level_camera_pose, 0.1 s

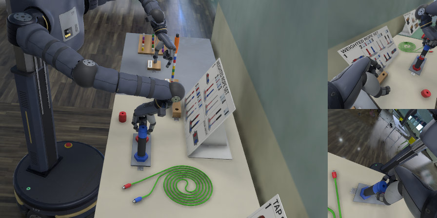R -6 871 1068, 0 100 0, -96 0 26, 17, tips 14 23 124, 15 67 125, 7 44 72, -10 40 64, -21 39 58. L 59 780 1460, -23 88 -41, -86 1 50, 32, tips 14 -14 124, 15 -79 126, 6 -43 74, -10 -40 66, -22 -39 60. Base. Camera 1024, 5 58 81, 100 -9 0
R499718517500600500404500526017t500500500i500500500m500500500r500500500l500500500 L515695615477588459414501550032t500500500i500500500m500500500r500500500l500500500 B500500500

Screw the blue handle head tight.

R499718517500600500422500562001t502519495i503482494m500500497r500500497l500500498
